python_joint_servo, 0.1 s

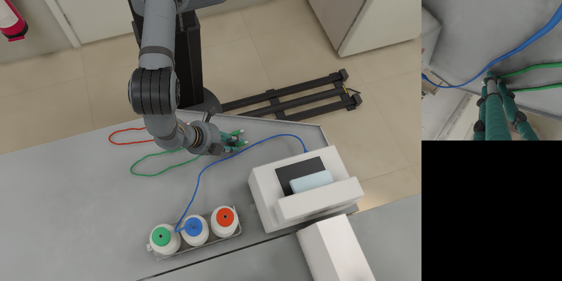R joints 6 13 87 105 -83 -46 84, 474 98 22, -1 67 -74, 1 -74 -67, 24. Torso joints 968. Base. Camera 840 -95 1023, -37 11 -92, 30 96 -1
arm.servo_j([0.096, 0.220, 1.518, 1.835, -1.447, -0.805, 1.465])
arm.gripper.move(0.024)
torso.move(0.968)
base.move(0.000, 0.000, 0.000)

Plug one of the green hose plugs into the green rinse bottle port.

arm.servo_j([0.098, 0.209, 1.529, 1.809, -1.454, -0.809, 1.489])
arm.gripper.move(0.000)
